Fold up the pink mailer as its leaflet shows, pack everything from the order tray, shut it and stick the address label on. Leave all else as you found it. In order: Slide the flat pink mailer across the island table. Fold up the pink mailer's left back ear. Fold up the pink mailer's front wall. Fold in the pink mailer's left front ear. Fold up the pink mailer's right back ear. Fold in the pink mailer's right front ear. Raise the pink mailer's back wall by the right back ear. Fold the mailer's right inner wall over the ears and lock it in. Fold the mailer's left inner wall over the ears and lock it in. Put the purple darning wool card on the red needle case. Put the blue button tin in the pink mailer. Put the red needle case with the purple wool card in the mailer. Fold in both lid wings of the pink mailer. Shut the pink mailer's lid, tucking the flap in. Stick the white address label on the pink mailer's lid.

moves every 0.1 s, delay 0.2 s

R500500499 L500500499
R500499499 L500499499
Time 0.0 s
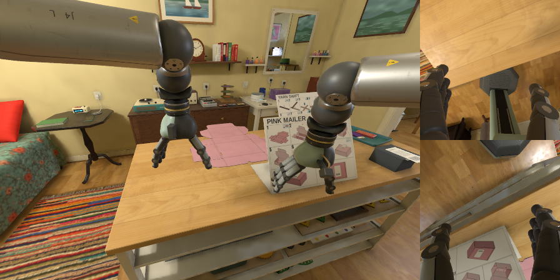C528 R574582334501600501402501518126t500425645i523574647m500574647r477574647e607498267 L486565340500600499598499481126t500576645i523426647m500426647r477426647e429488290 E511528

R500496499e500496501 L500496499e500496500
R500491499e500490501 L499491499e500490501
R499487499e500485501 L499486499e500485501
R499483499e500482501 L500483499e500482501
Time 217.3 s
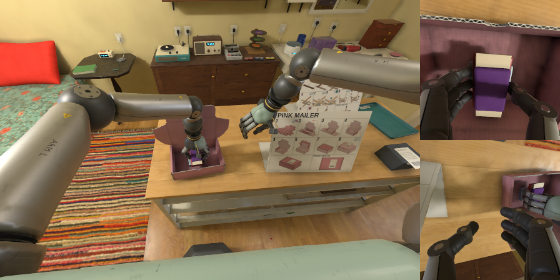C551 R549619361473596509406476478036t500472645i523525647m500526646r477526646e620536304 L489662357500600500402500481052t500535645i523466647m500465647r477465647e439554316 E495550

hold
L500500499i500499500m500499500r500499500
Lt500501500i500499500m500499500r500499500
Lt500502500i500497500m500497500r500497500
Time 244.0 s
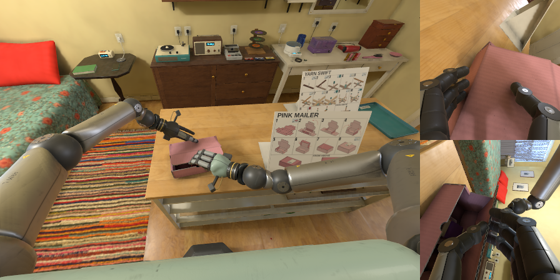C550 R493630332415526545470405497000t500489644i523508648m500504646r477497643e622577298 L483646374582558500539445426068t500544645i523458647m500458647r477451647e410577304 E495550

R497522515535497493500e480522505 Lr500515500
R496520518534499495500t500521489i500479489m500488494r500497498e476524505 Lt500497500i500502500m500502500r500504500
R497514516522501497500t500508497i500493497m500495499r500497499e482517504 L502503495t500494500i500503500m500503500r500505501
R499509513509501497500t500500499i500501500m500499500r500497499 Lt500492500i500505500m500505500r500506501
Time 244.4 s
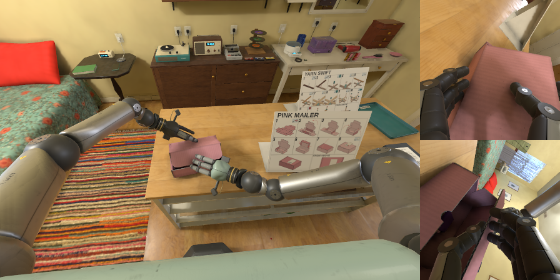C551 R492639336412509547465422449000t500488644i523508648m500506647r477501645e613589299 L483645374582557500539445426066t500542645i523458647m500458647r477448646e409577303 E495550

R503506510499500495500t500500499m500499500r500497499 L501503495t500496500i500503500m500503500r500507501
R506504507491500494500i500502500m500499499r500496498 L501503494t500498500i500501500m500501500r500507501
R506503504486500494500t500501499m500499499r500495497 L501503495t500501500i500498500m500498500
R505503502483500494500t500499499i500504500m500500498r500494496 Lt500502500r500507500
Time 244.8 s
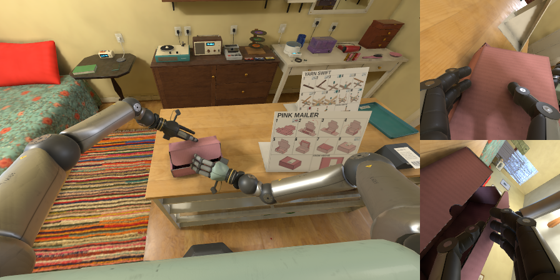C550 R492642339412505547464429439005t500485645i523509648m500508648r477506647e612590299 L484645374582557500538445426059t500539645i523462647m500462647r477444646e409577303 E495550

R503503501479501494500t500494499i500508499m500505498r500498496
R503504500476501494500t500489500i500511499m500513498r500505497e508474507 Lt500503500i500498500m500498500
R503504500475500494500t500484500i500512499m500515500r500508497e505473509 L501504496r500507501
R503504499474500493500i500509499r500508497e503474509 Lt500503500
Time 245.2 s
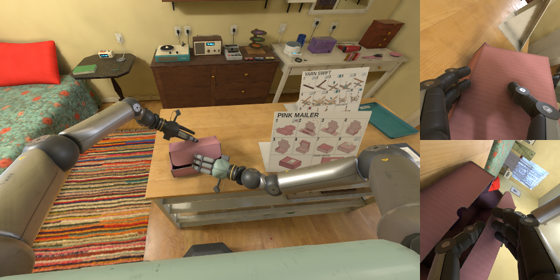C550 R493643339412522543459420457010t500482644i523513648m500510646r477516648e616583300 L484645373582557500539445426060t500539645i523461647m500461647r477443646e409577303 E495550

R502505499475500494500t500494501r500505498e500478509 L500505496t500504500i500498500m500498500r500518501
R501506499479500495500t500500501e497482509 L500506496r500521501
R501505501487500496500t500503500r500498500 L500506496r500523500
Rt500504500r500495500 L501505495r500523500
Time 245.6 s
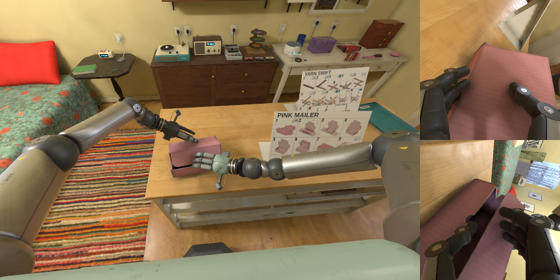C551 R495645337415541532453413487037t500469645i523524647m500524646r477529645e618573303 L484645373582558500539446425065t500541645i523459647m500459647r477444646e409578303 E495550

R499502502498501499500r500493500 Lr500523499
Rr500491501 Lr500523499
Rr500491501 Lr500523499
Rt500501500r500490501 Lr500522498
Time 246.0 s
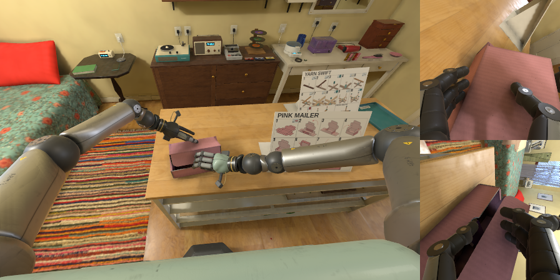C551 R495646337416547527450413496035t500472645i523525646m500525646r477531645e618570304 L483647373582558501539446425068t500544645i523458647m500458647r477452646e409578303 E495550

Lr500521498
Rr500492500 Lr500520498
hold
Rr500496500 Lr500514498
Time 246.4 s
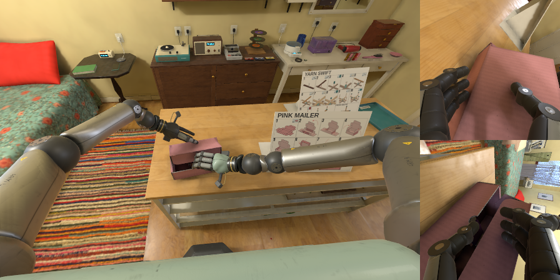C551 R495646337416547527450413496034t500473645i523525646m500525646r477525646e618570304 L484647373582558500539446426068t500544645i523458647m500458647r477459646e409578302 E495550

Rr500498500 Lr500511498
Rr500499500 Lr500509498
Rr500500501 Lr500507499
Rr500501501 Lr500506499
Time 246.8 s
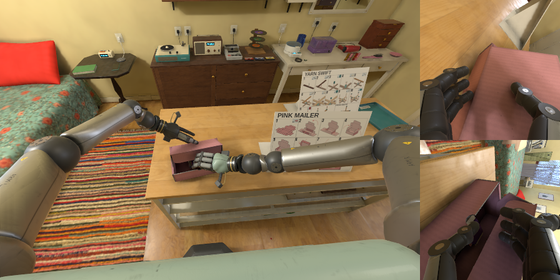C551 R495646337416547527450413496034t500473645i523525646m500525646r477521646e618570304 L484647372582558500539445426068t500544645i523458647m500458647r477465646e409578302 E495550

Rr500502501 Lr500504499
Rr500503500 Lr500503499
Lt500500501r500502500
Rr500503500 Lr500501500
R500499497r500503500 Lr500501500
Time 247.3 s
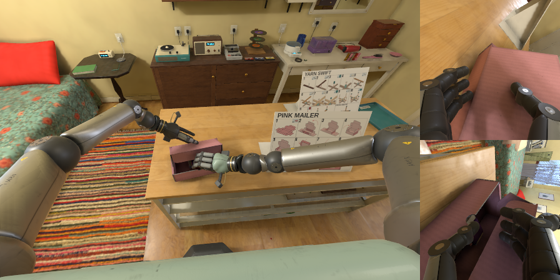C551 R495646337416547527450414497034t500473645i523525646m500525646r477522647e618570304 L484647372582557500539445426068t500543644i523458647m500458647r477464646e409578302 E495550

R502499492r500504501 Lr500499500
R502503491497500499500 L501503498r500499500
R501509494493500499500r500504501 L501507499t500501500r500498500
R500513496491500499500 L501511498r500498500
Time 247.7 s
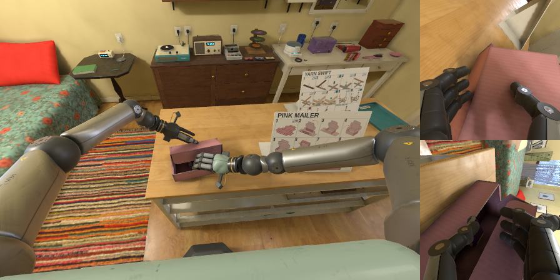C551 R496646335416548527450414497034t500473645i523525646m500525646r477523646e619570304 L484647372582557500538444426067t500543645i523458647m500458647r477463646e409578302 E495550

R501514497492500498500 L501512498r500497500
R501512498494500498500 L500511498r500497500
R500512497496500499500r500499500 L500511498
R500511497 L500511499t500497500
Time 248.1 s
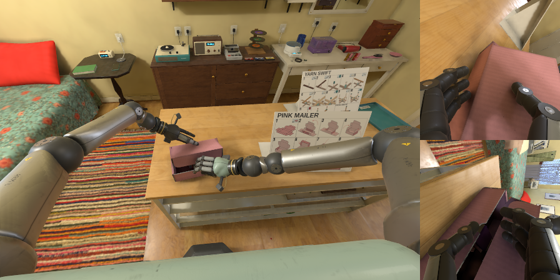C551 R496651333417552522448415506034t500473645i523525646m500525646r477527647e618571304 L484650372582557499538444427070t500546645i523458647m500458647r477460646e411579303 E495550

R501510496r500499500 L500510499
R501507497 L500508499t500495500
Rr500499500 Lt500494500
R500500500 Lt500493500
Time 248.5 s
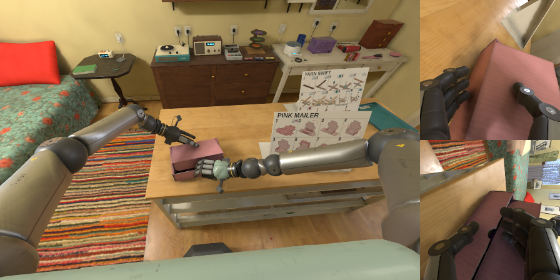C551 R497656331418553520447415508034t500473645i523525646m500525646r477526647e617573304 L484653372582557499538444427072t500548645i523458647m500458647r477459646e413580303 E495550

Lt500492500
Lt500491500
hold
R503500493 L499506500t500490499
R509499485t500501500i500499500m500499500r500499500e510497493 L499507502
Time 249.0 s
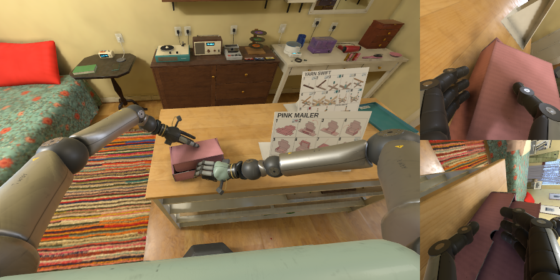C550 R497656331418553520447415508034t500473645i523525646m500525646r477525647e617574304 L484653372582557499538443427071t500547645i523458647m500458647r477458646e413581304 E495550

R520492487499502500500t500504500i500496500m500496500r500497500e517489489 L499508502t500490499
R531482495499504499500t500506499i500498500m500498500 L499508501
R537474503499505498500t500501500i500500501m500500501r500499500 L499508500t500491500
R540471506498506498500t500501500i500500501m500500501
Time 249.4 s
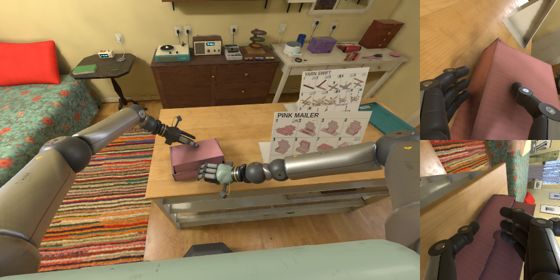C551 R503653327418554521447416510030t500475645i523523646m500523646r477523647e624569299 L484655373583556499538443427069t500544644i523458647m500458647r477458646e415581305 E495550

R541471507498506498500t500509497i500495499m500495499r500495499 L499489501
R542473506499506498500t500501500i500498499m500498499r500499500 L498469503t500493500i500501500m500501500r500501500
R544478501499506498500 L499459503503502501500i500505500m500505500r500505500
R546486495499504498500m500501500 L498463499505505502500t500497500i500508500m500508500r500508500
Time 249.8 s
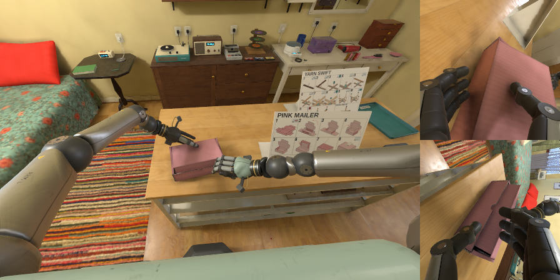C551 R519642329422556527446417516026t500478644i523522647m500522647r477522646e635561288 L484654373582557499538444427064t500540645i523458647m500458647r477458646e414580304 E495550

R550492491499503499500 L498475495510512503500t500494500i500511500m500511500r500511500
R550496488499503499500 L499488491515520505500t500491500i500511500m500511500r500511500
R550498487499504499500 L500495488518523506500t500489500i500512500m500512500r500512500e502477507
R550498486499504499500 L500497487519523505500t500488500i500512500m500512500r500512500e498478504
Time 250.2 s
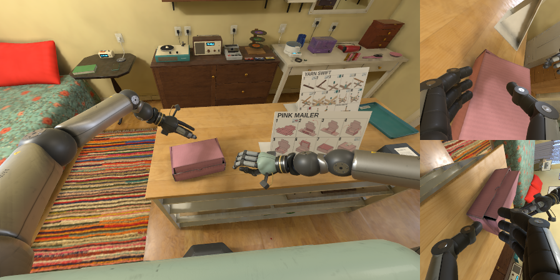C550 R539635328425558531446419521025t500478645i523521646m500521646r477521646e647555266 L483638374580560497533452419053t500536645i523465647m500465647r477465646e409572305 E495550

R551498486499503499500 L498498486520524506500t500497500i500501500m500501500r500501500e498480503
R550498486499503499500e501499451 L498497486519523506500t500490498i500505499m500506499r500505499
R551498487499503499500e498501453 L498498486519523506500t500499500i500502500m500502500r500502500
R550497486499503499500 L499498486519524506500t500496500i500505500m500505500r500505500
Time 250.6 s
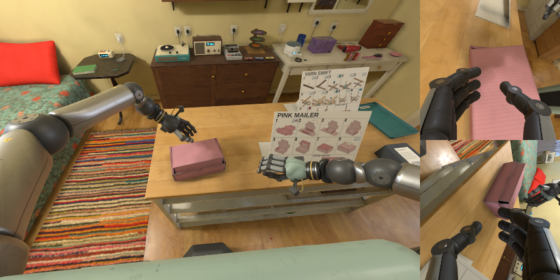C550 R565633322428560535446420526025t500478645i523521646m500521646r477521646e651552237 L483636368570570488499483401031t500525645i523476647m500476647r477476647e408561307 E495550

R550498486499503499500 L501498486519524506500t500497500i500501500m500502500r500501500
R549499486499503499500 L502500486519523506500t500485495i500507498m500508498r500507498
R550497487500503498500 L503500485519523506500t500500501i500502500m500501500r500501500
R551497486500504498500e493495476 L505501483519524506500t500497500i500503500m500503500r500502500
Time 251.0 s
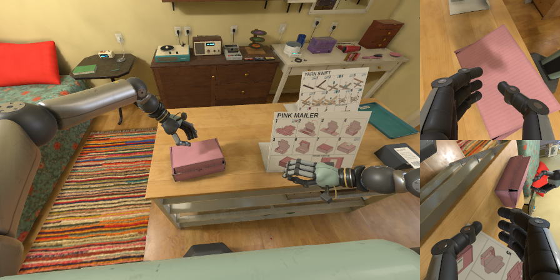C550 R584633317430561537446421529025t500478645i523521646m500521646r477521646e650552223 L482636363560579486469507405024t500521644i523480646m500480647r477480646e407556307 E495550

R549497486499504499500e494496482 L508503483519523506500t500505502i500499501m500498501r500499501
R550497487499503499500e496494489 L511505481519523506500
R549498487499503499500e498493493 L512506482518523506500t500503501
R549498487499503499500e499493496 L513506482519524506500
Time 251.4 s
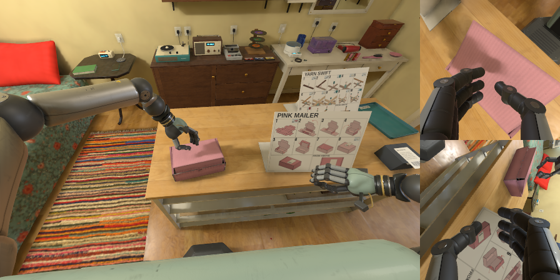C550 R607631311434563541446422533025t500478645i523521646m500521646r477521646e647549213 L485636356548587492436528428016t500517644i523483646m500483646r477482646e405550306 E495550

R532499491 L513507482519523505500
R512499496500501500500 L512507482519522505500
L508512486513515504500e504497502
L503518491505506502500
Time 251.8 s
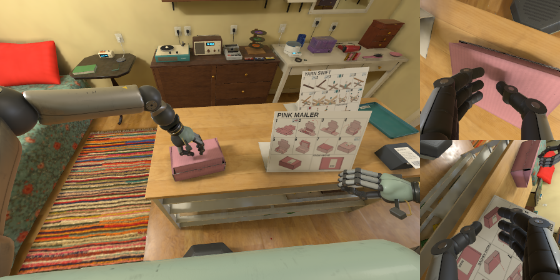C550 R626630307436564542447423536025t500478645i523521646m500521646r477521646e646546211 L490639349539592502414537465020t500519645i523482646m500482647r477482646e405546306 E495550

L501521495
L500520498
L499517499t500502501
L499514499
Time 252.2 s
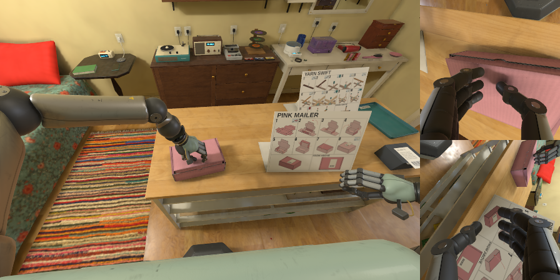C550 R627630306436564543447423536025t500478645i523521646m500521646r477521646e646546211 L493645345536593508409537481020t500519644i523482646m500482647r477482646e406548307 E495550

L499509499
hold
Lt500505502
hold
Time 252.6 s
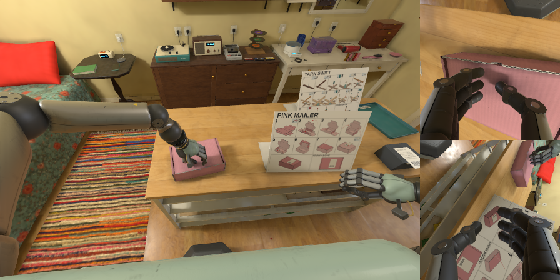C550 R627630307436564543447423536025t500478645i523521646m500521646r477521646e646546211 L493650345536593508409537481018t500517644i523482646m500482647r477482646e407551308 E495550

Lt500506502
Lt500507502
Lt500508503
hold
Lt500508503
R499500501 Lt500509503
hold
R499501500 Lt500510503
hold
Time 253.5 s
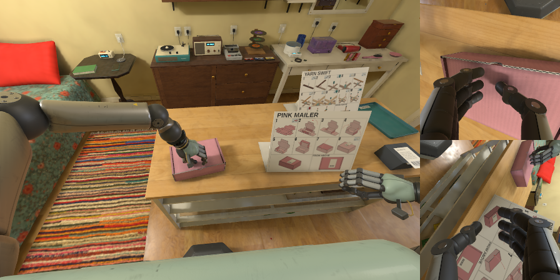C550 R627630307436564543447423536025t500478645i523521646m500521646r477521646e646546211 L493650345536593508409537481018t500518644i523482646m500482647r477482646e407551308 E495550

hold
L496485501t500510504
L490467501t500511504e488477494
L479466494501501498500t500501500
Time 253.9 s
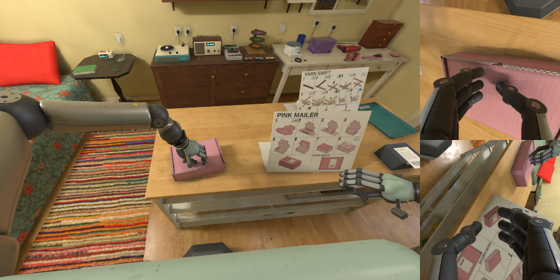C550 R627630307436564543447423536025t500478645i523521646m500521646r477521646e646546211 L493650345536593508409537481019t500519644i523482646m500482647r477482646e407551308 E495550

L467480481502502497500t500495498
L459492474503502497500t500493498
R498499499 L456496473504502497500
L456498471504502497500t500497499
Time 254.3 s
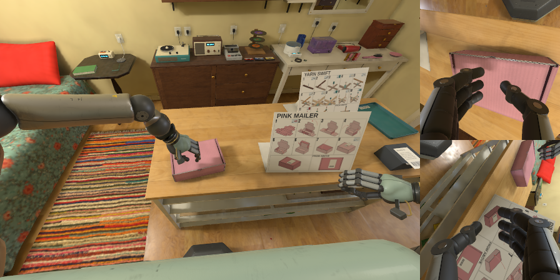C550 R626631307436564543447423536025t500478645i523521646m500521646r477521646e646547211 L484639342538592509410539483026t500525647i523482646m500482647r477482646e396544301 E495550

L456498470504502498500e458498452
L455497470503502498500
L456497471503502497500
L456498471503502497500
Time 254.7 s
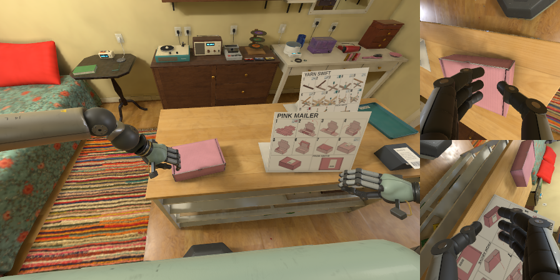C550 R627630307436564543447423536025t500478645i523521646m500521646r477521646e646546211 L465637330542590514411543488021t500520645i523482646m500482647r477482646e377544282 E495550

L455499471504502498500
L456498471504503498500
L457498471503503497500
L456498472503502497500
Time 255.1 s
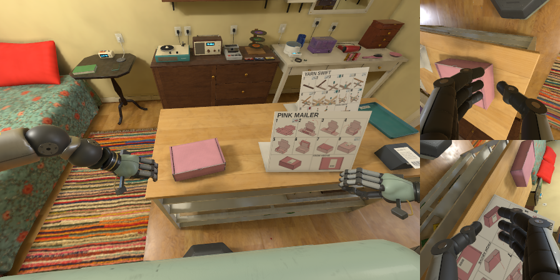C550 R627630307436564543447423536025t500478645i523521646m500521646r477521646e646546211 L445635318545587518412547493021t500520645i523482646m500482647r477482646e363547255 E495550

L455498472503502498500
L456498472504502498500
L456498472504502497500e508513444
L456498472504502497500
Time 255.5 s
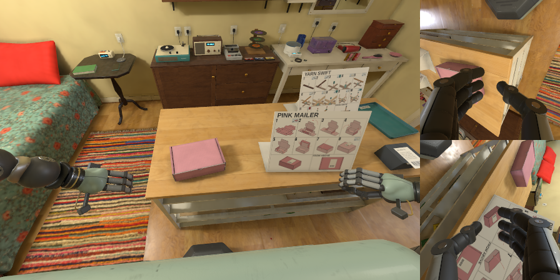C550 R627630307436564543447423536025t500478645i523521646m500521646r477521646e647546211 L426633305549584521414551499021t500520645i523482646m500482647r477482646e360552226 E495550

L456499472503502498500
L456499472503502498500
L460498475503502498500e510504474
L475500485502501499500e506504486
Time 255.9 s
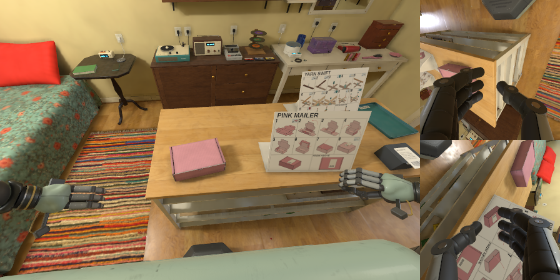C550 R627630307436564543447423536025t500478645i523521646m500521646r477521646e647546212 L406632293553581524416554505021t500520645i523482646m500482647r477482646e364556203 E495550

L491501496e501500497
hold
hold
hold
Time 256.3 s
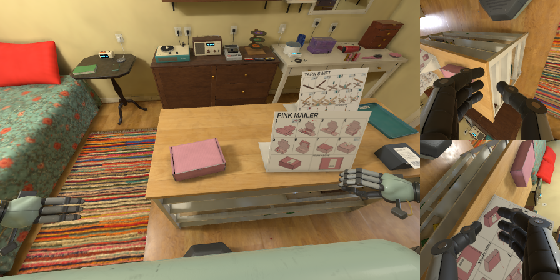C550 R627630307436564543447423536025t500478645i523521646m500521646r477521646e647546212 L395631286556579526417556508021t500520645i523482646m500482647r477482646e367557196 E495550

hold
hold
L500502501
hold
hold
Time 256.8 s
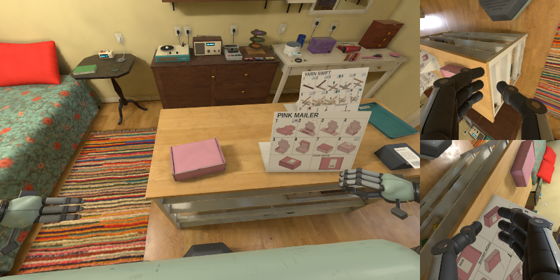C550 R627630307436564543447423536025t500478645i523521646m500521646r477521646e647546211 L395631286555579526417555508021t500520645i523482646m500482647r477482646e367557196 E495550

hold
B500498500
B501493500
B502485500
L502500500 B503476500
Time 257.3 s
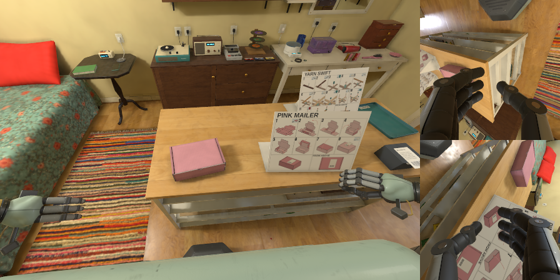C550 R627630307436564543447423536025t500478645i523521646m500521646r477521646e647546211 L395631286555579526417555508021t500520645i523482646m500482647r477482646e367557196 E495550

R503503500500500500500 B503468501
B504461501
B505455500
R501501500 B506449500
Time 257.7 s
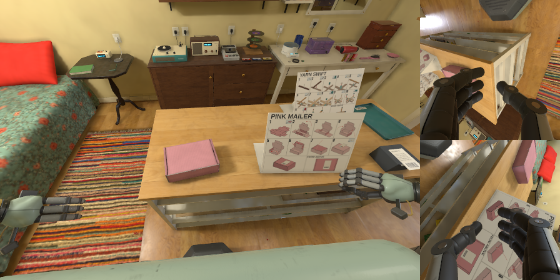C550 R627630307436564543447423536025t500478645i523521646m500521646r477521646e647546211 L395632286556579526417556508021t500520645i523482646m500482647r477482646e367557196 E495550

B506444501
B506440501
B507437500
B507434500
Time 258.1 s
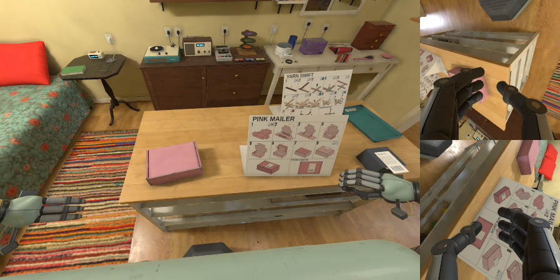C550 R627630307437564543447423536025t500478645i523521646m500521646r477521646e647546211 L395632286556579526417556508021t500520645i523482646m500482647r477482646e367557196 E495550

B507431501
B508431501
B508430501
B507432501
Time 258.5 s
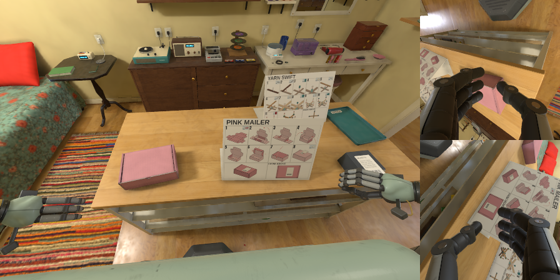C550 R627630307436564543447423536025t500478645i523521646m500521646r477521646e647546211 L395631286555579526417555508021t500520645i523482646m500482647r477482646e367557196 E495550

B506433499
B506438500
B506440501
B506446501
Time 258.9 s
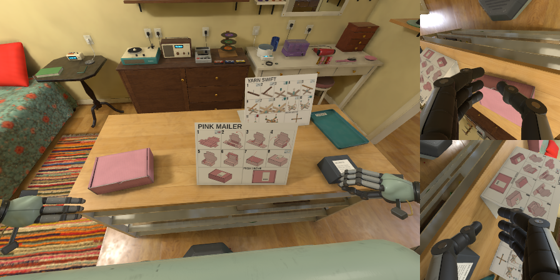C550 R627630307436564543447423536025t500478645i523521646m500521646r477521646e646546211 L395631286555579526417555508021t500520645i523482646m500482647r477482646e367557196 E495550

B506451501
B505457501
B504464501
B504472500
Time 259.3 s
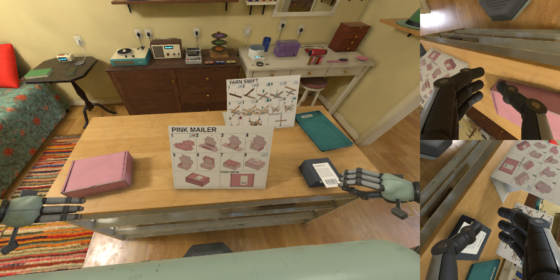C550 R627630307436564543447423536025t500478645i523521646m500521646r477521646e646546211 L395631286555579526417555508021t500520645i523482646m500482647r477482646e366557196 E495550

B503480500
B501487500
hold
hold
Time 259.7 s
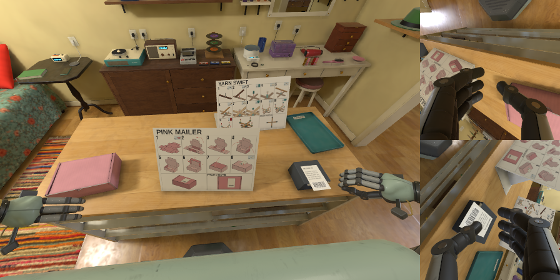C550 R626630307436564543447423536025t500478645i523521646m500521646r477521646e646546211 L395631286555579526417555508021t500520645i523482646m500482647r477482646e366557196 E495550

hold
hold
hold
hold
